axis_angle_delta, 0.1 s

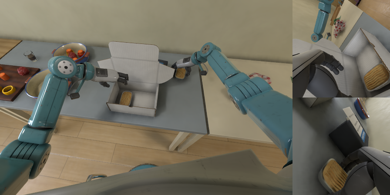R 632 -317 21, 18 -14 -97, 50 87 -3, 60, tips 15 7 125, 21 83 126, 4 81 125. L 512 60 138, 36 -16 -92, 5 99 -15, 68, tips 15 -5 125, 21 -88 126, 4 -88 126. Base. Camera 130 -12 573, 54 -10 -83, -17 -98 0

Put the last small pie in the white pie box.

right position: 0.0 0.0 0.0; rotation: -0.72 0.68 0.15 0.1; gripper: 5.3; thumb: 0.0 0.3 0.0; index: 0.0 -0.5 0.0; middle: 0.0 -0.5 0.0
left position: 0.0 0.0 0.0; gripper: 6.9; thumb: 0.0 0.0 0.0; index: 0.0 0.0 0.0; middle: 0.0 0.0 0.0
